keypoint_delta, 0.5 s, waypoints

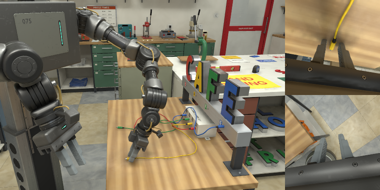R -166 384 467, 39 91 -12, -31 0 -95, 28. L -47 621 812, -39 92 -7, 15 -1 -99, 28. Base. Camera 637, 0 38 93, 100 0 0

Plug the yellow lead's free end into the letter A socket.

R500500500 L500501501497499527505499472 B500500500
